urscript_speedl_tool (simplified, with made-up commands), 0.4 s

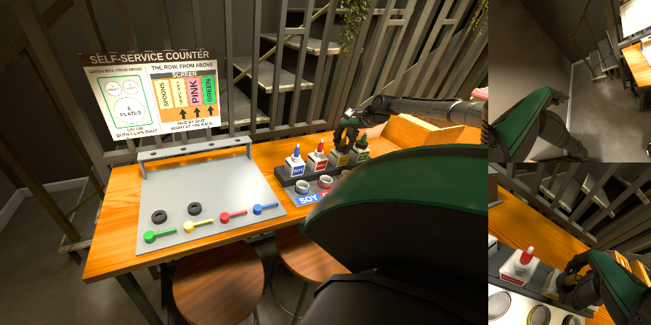R 368 410 665, 1 100 -1, -20 1 98, 36, tips 15 19 124, 24 71 125, 6 70 125, -10 40 66, -22 39 59. L -492 -13 -126, 0 100 0, 71 0 -71, 96, tips 15 12 123, 21 -106 124, 4 -106 125, -13 -107 122, -28 -104 102. Base. Head -45 36. Camera 524, 0 59 81, 100 -1 0

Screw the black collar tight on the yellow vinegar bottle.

right: speedl(in_tool([-0.001, -0.001, 0.000, 0.00, -0.01, 1.25]), a=5)
right: rq_move(204)
right: set_thumb([0.002, 0.013, -0.003])
right: set_index([0.000, -0.013, -0.003])
right: set_middle([0.000, -0.012, -0.002])
right: set_ring([0.000, 0.000, -0.007])
right: set_little([0.000, 0.000, -0.004])
left: speedl(in_tool([0.000, 0.000, 0.000, 0.00, 0.00, 0.00]), a=5)
left: rq_move(0)
left: set_thumb([0.000, 0.000, 0.000])
left: set_index([0.000, 0.000, 0.000])
left: set_middle([0.000, 0.000, 0.000])
left: set_ring([0.000, 0.000, 0.000])
left: set_little([0.000, 0.000, 0.000])
set_base([0.000, 0.000, 0.000])
set_head([0.00, 0.00])
